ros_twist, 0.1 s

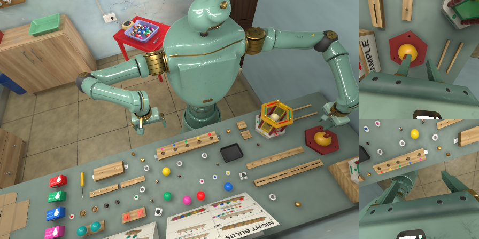R 337 -319 309, -1 0 -100, 0 -100 0, 110. L 444 525 141, 0 0 -100, -100 -1 0, 40. Base. Camera 767 -185 1042, -51 0 -86, 19 98 -11

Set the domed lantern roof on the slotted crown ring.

right_twist: {linear: {x: 0.000, y: 0.000, z: 0.000}, angular: {x: 0.00, y: 0.00, z: 0.00}}
right_gripper: {position: 0.110}
left_twist: {linear: {x: 0.107, y: 0.100, z: -0.094}, angular: {x: -0.03, y: -0.01, z: 0.73}}
left_gripper: {position: 0.040}
cmd_vel: {linear: {x: 0.000, y: 0.000}, angular: {z: 0.00}}
